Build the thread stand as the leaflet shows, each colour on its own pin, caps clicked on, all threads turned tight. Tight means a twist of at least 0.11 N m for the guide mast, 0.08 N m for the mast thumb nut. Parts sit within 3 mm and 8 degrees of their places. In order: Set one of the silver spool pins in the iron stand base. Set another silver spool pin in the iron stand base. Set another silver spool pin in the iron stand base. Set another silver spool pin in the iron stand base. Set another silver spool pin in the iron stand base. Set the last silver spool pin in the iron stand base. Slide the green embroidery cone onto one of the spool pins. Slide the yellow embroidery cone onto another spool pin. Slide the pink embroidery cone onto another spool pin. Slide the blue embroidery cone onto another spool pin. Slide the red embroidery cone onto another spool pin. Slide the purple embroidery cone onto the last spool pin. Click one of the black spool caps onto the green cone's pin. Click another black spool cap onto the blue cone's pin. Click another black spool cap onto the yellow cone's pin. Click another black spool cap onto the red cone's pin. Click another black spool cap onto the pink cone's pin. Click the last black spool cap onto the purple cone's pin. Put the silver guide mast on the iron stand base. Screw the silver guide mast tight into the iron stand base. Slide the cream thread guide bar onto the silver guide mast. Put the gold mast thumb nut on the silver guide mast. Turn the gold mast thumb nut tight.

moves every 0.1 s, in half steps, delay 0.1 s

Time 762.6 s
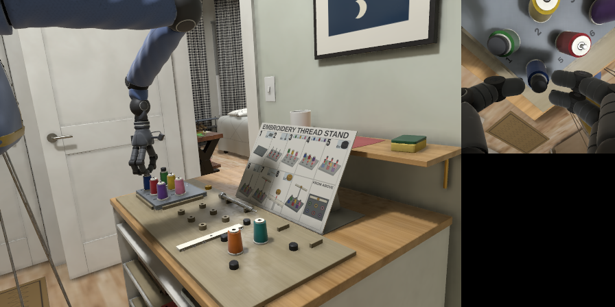C513 R410578554499600492481492402034t500471658i515527660m485527660e469445483

R498496501
R503478497
R513460489500496500500
R536458466500490500500
R559470442501486502500
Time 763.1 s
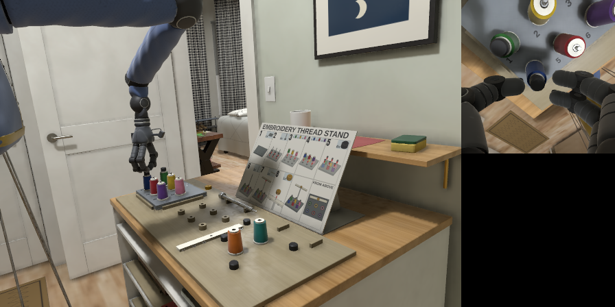C513 R412574553499600492482492402034t500471658i515528660m485527660e470442481

R577484429501482502500
R582492425501480502500e537474408
R582496425501478502500
R579496428503478501500
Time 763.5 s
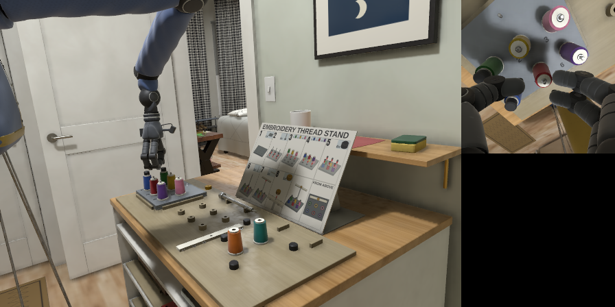C513 R427570539499600492494492400034t500471658i515528660m485527660e478435464

R579498428502476499500
R581500427502476499500
R581500427503476501500e519482402
R580500425503476501500
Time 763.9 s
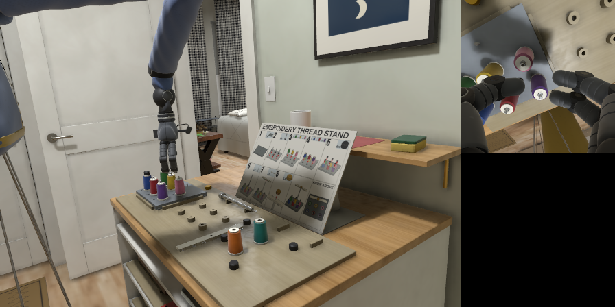C513 R444570524500600494511494401034t500471658i515528660m485527660e484432444

R580500425502474499500
R580502425500474500500
R580504430503476501500
R579506428503476501500e503494409
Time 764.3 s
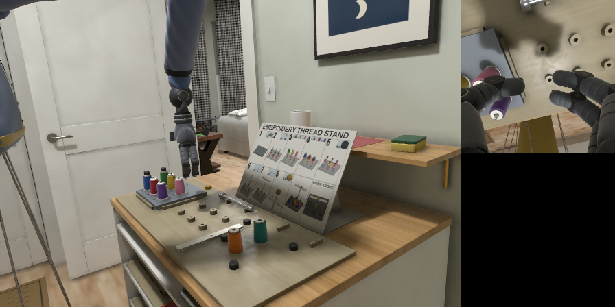C513 R462571508500600496529496405034t500471658i515528660m485527660e486428423

R581510427502476499500e502514402
R581512427502476499500e500532401
R578518426502476499500e497530406
R579518428502476499500e494534414
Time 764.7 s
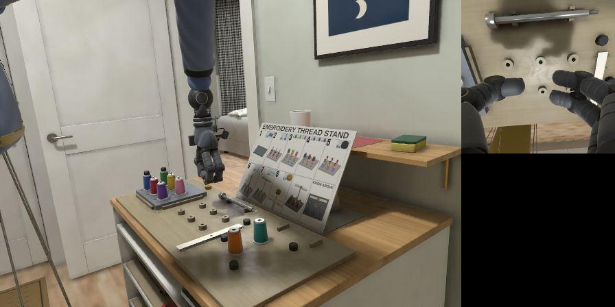C513 R479573493500600498546498411034t500471658i515528660m485527660e487430403

R578524431502478499500e493544417
R574538432502480499500e492548430
R566548439502480499500e494532451
R555560448502482499500
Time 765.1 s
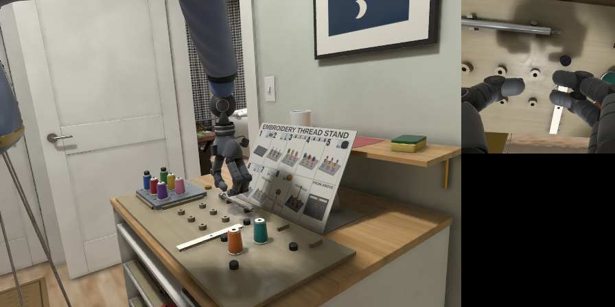C513 R496579478500600499560499420034t500471658i515528660m485527660e485437386

R535558469502488499500
R514552486501492497500
R501528497
hold
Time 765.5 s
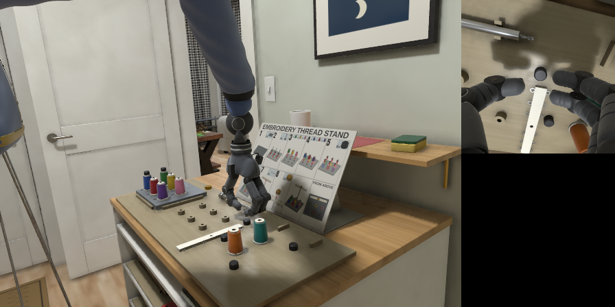C513 R505592470499600500568500426034t500471658i515528660m485527660e485444383

hold
R496498500500500500500
hold
R498500501
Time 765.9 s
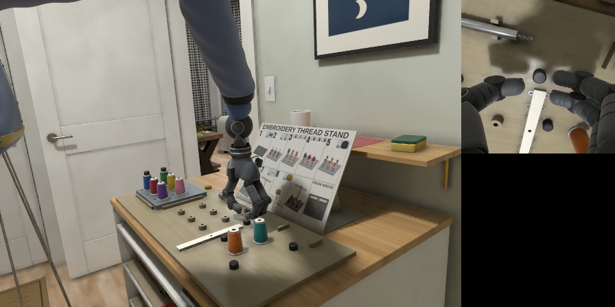C513 R505593470500600500568500427034t500471658i515528660m485527660e485445383

R499510503
R500522504
R499526503
R500522500
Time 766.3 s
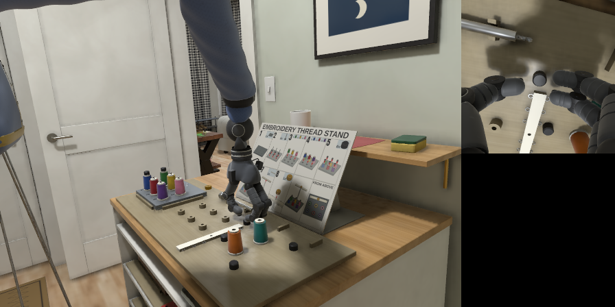C513 R505596470500600500568500427034t500471658i515528660m485527660e485446384

hold
R498502501
hold
hold
